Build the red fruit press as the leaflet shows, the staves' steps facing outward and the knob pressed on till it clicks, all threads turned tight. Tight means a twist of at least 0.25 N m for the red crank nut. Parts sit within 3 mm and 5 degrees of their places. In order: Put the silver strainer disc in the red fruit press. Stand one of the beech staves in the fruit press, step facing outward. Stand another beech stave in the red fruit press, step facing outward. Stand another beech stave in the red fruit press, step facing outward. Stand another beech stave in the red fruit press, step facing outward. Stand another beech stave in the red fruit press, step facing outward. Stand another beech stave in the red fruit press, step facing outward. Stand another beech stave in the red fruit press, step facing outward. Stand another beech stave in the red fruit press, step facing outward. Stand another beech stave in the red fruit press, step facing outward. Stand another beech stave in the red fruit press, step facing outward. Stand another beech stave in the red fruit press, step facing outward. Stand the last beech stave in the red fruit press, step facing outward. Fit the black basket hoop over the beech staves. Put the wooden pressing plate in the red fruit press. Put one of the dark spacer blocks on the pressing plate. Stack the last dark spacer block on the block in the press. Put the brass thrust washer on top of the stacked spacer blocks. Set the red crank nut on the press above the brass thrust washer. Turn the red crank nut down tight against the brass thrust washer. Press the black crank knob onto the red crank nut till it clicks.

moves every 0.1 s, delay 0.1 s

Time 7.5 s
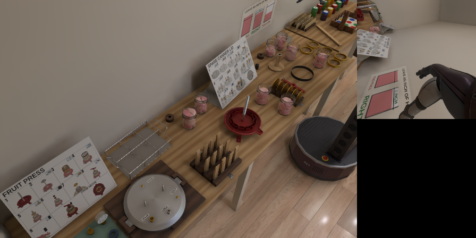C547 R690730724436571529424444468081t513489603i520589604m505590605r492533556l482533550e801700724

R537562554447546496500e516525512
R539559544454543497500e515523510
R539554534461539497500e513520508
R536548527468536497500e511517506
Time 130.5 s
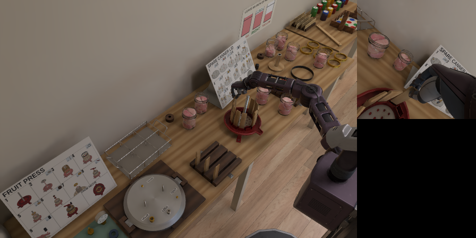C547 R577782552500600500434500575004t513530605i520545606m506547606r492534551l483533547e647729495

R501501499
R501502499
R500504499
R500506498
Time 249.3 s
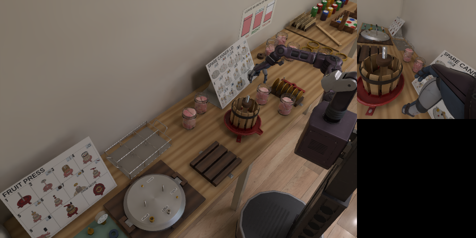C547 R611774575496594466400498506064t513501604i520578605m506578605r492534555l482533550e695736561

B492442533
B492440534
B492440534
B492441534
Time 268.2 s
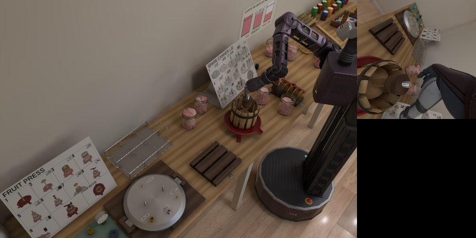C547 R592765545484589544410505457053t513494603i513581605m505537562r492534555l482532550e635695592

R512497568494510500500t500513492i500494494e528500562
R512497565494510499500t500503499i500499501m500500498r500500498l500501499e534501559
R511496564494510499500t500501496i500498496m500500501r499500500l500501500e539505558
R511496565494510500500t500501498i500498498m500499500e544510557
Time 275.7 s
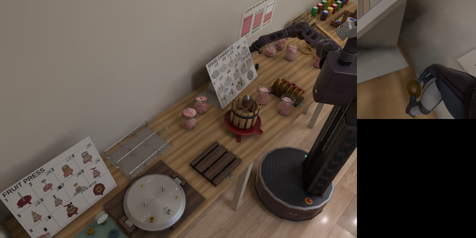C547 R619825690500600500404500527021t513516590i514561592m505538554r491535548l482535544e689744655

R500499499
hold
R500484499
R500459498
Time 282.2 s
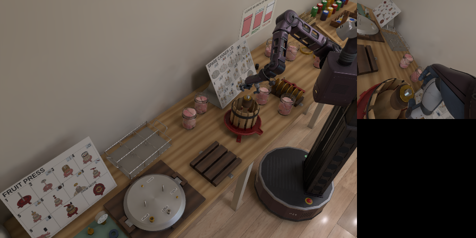C547 R591765540495600494404497527030t513510591i513569591m505537562r491534554l482533549e636694595

hold
Rt500500501i500501502m500500501
Rt501497506i501505508m500501510
Rt503490511i503512512m499508527
Rt501484511i505515510m499532538
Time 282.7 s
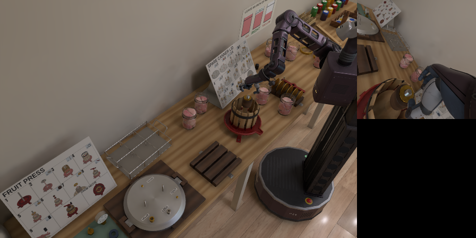C547 R590765540495600494404497527031t513510591i513570593m505536563r491534555l482533550e636694595

Rt501484506i505512504m500550530
Rt499491502i504506501m501543514
Rt498495500i503503500m502524502
hold
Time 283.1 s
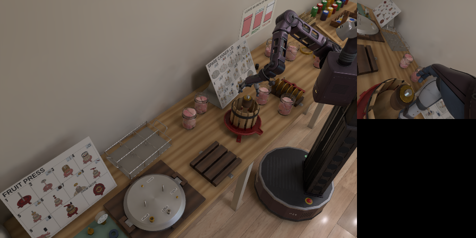C547 R590765540495600494404497527081t514491604i518588604m504582606r491534555l482533550e636694595

hold
Rm500501500
R500492499t500516501i500489501m500488500
R500478499i500488501
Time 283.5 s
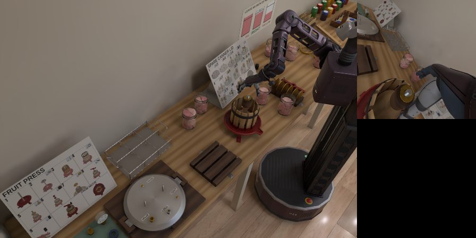C547 R590765540495600494404497527081t513489603i520589604m506589605r491534555l482533550e636694595

R501474499t500514501i500488500m500489500
R501484499t500505500i500497500
Rt500502500i500496500m500495500
Rt500503500i499500500m500499500
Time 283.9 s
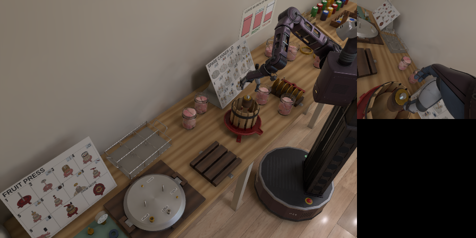C547 R590758540495600494404497527057t513506605i520575606m506576605r491534555l482533550e638691596

Rt500507500i500498500m500498500r500500499l500500499
Rt500501500i500501500r500499500l500499500 B500501499
Rt500505500i500497500m500496500r500500499l500500499 B500506491
R501500499t500496500i500498500m500498500r500500501l500500501 B499515477
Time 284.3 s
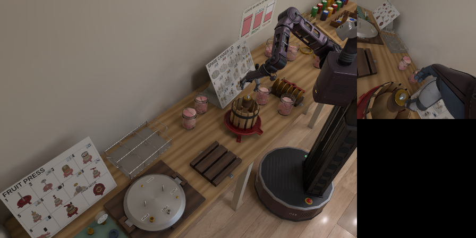C547 R590758540495600494404497527051t513511605i520574606m506574605r491534555l482533549e638691596

B499527460
Rt500496500 B499537446
B500544436
B500547430
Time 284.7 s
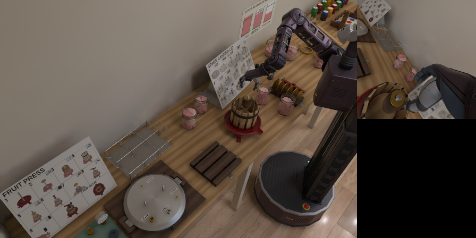C547 R589758543494600494408497539052t513507605i520572606m506571605r491534556l482533550e643691593

B500549428
B500546431
B500542438
B499534449
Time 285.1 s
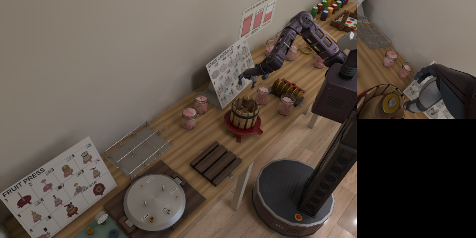C547 R587758548493600496418497557052t513507605i520572606m506571605r491534556l482533550e650691586

B499524465
B499512481
hold
hold
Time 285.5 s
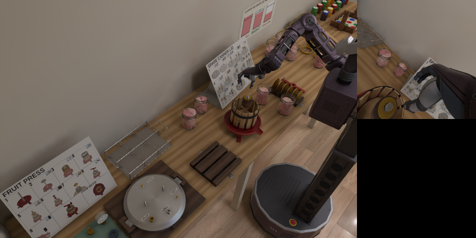C547 R587758549493600497423497564052t513507605i520572606m506571605r491534556l482533550e654691582

hold
hold
hold
hold
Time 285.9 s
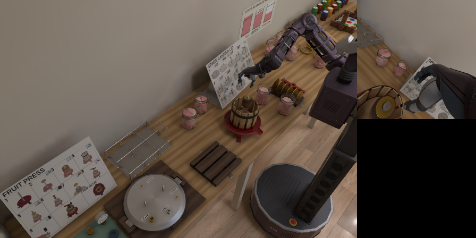C547 R587758550493600496423497564052t513507605i520572606m506571605r491534556l482533550e654691582

hold
R504501502500499500500
R521506515498494500500
R540512530497489500500
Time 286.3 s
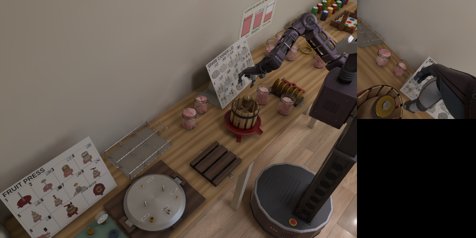C547 R588758551493600496422497563052t513507605i520572606m506571605r491534556l482533550e654691583

R552515540496487501500e556511553
R553515540496486501500e563515550
R552515538496486500500e570521545
R551516538496486499500e577527539
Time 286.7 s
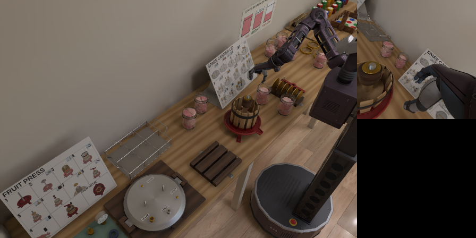C547 R609764566493599489412499547052t513507605i520572606m506571605r491534556l482533550e675695602

R551516538495486500500e583535530
R551515538495486500500e587546522
R552515539496486500500e588554511
R551516539497486500500e583555498
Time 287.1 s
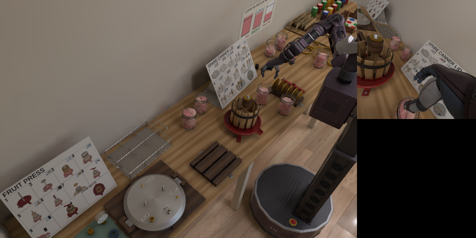C547 R630771582496598481404501529052t513507605i520572606m506571605r491534556l482533550e708710615

R550516539497486500500e573548486
R551516539496486500500
R551515539496485500500
R551515539497485500500
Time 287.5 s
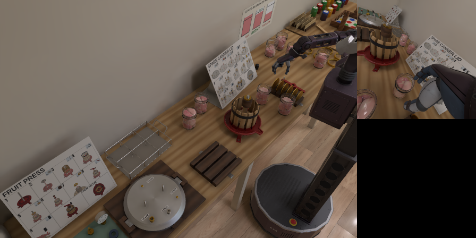C547 R649777596498597476401501512052t513507605i520572606m506571605r491534556l482533550e739730610

R550516539497485499500
R551517540496485499500
R551517540496485499500
R548521538497486500500
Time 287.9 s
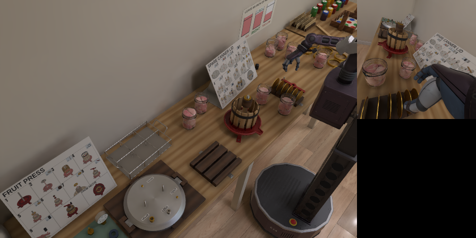C547 R673784614504595469401500489052t513507605i520572606m506572605r491534556l482533550e752739602

R537534530498489499500e495494505
R526549521499492499500e487492511
R513560511
R505561504501498499500
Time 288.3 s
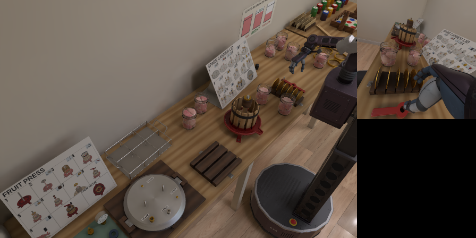C547 R687800625507594466403499476052t513507605i520572606m506572605r491534556l482533550e751738603

R501540500
R500516500
R499501499
hold
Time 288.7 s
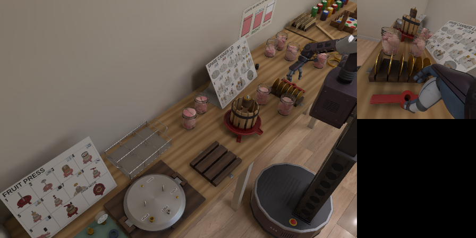C547 R688814625508594467403500475052t513507605i520572606m506572605r491534556l482533550e744738608

hold
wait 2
R498498500
hold
hold
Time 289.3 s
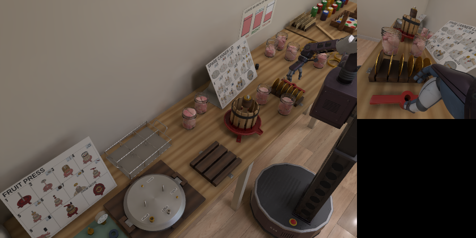C547 R688813625508594467403500475052t513507605i520572606m506572605r491534556l482533550e744738607

hold
R502513498
R503525497
R503529498e485506507
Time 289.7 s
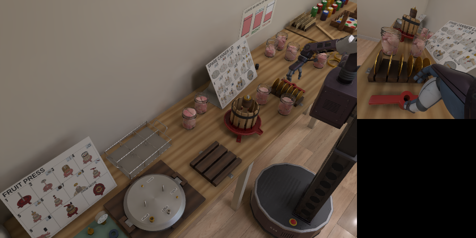C547 R688815625509594467403500475052t513507605i520572606m506572605r491534556l482533550e743738608

R501525499500500500500e487510505
R500519499
R500513499
R499506499
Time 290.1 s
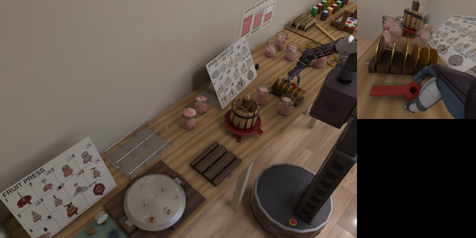C547 R689825625509594467403500475052t513507605i520572606m506572605r491534556l482533550e738741610

hold
hold
hold
Rt500504500i500496500m500495500
hold
